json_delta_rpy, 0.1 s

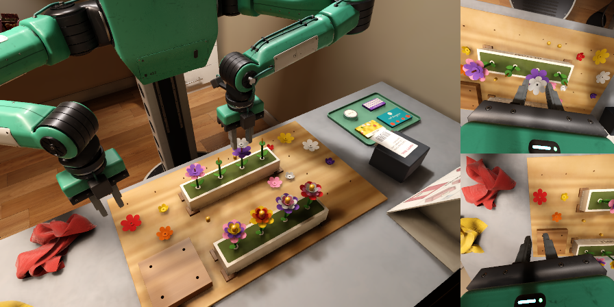R 549 -320 204, 0 0 -100, -15 99 0, 25. L 487 36 166, 0 0 -100, 1 100 0, 36. Base. Camera 1005 -261 709, -64 32 -70, 49 87 -5

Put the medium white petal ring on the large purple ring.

{"left": {"position": {"x": -0.4, "y": 0.1, "z": -3.4}, "grip": 0.32}}
